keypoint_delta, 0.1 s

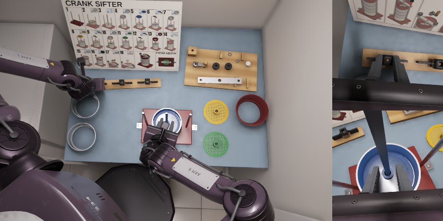R -3 1030 207, 20 71 67, 96 0 -29, 31. L -291 1070 381, -2 91 41, 100 0 4, 20. Base. Camera 1109, 0 97 24, 100 0 0

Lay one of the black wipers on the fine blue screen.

R500500500 L500500501480500498520500500 B500500500
